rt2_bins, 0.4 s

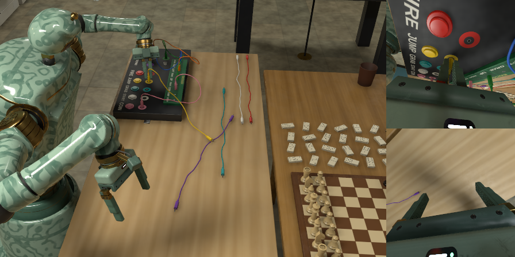R 489 -443 993, 32 -13 -94, -38 -92 -1, 110. L 387 452 818, 15 -49 -86, 96 27 1, 10. Base. Camera 693 -1248 1840, -5 80 -60, 100 7 1

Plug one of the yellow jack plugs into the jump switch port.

0 128 128 128 128 128 128 0 128 128 128 128 128 128 208 128 128 128
